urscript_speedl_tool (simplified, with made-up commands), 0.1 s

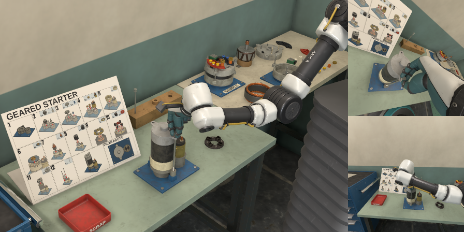R 52 903 1255, 0 100 1, -34 0 94, 2, tips 14 39 123, 24 55 125, 6 55 125, -10 43 56, -22 42 51. Base. Camera 1107, 3 56 83, 100 -5 0

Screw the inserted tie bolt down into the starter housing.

speedl(in_tool([-0.004, 0.005, -0.003, 0.00, -0.02, -0.16]), a=5)
rq_move(255)
set_thumb([-0.039, -0.070, 0.020])
set_index([0.020, 0.040, 0.010])
set_middle([0.009, 0.039, 0.020])
set_ring([0.001, -0.013, 0.000])
set_little([0.000, 0.000, 0.000])
set_base([0.000, 0.000, 0.00])
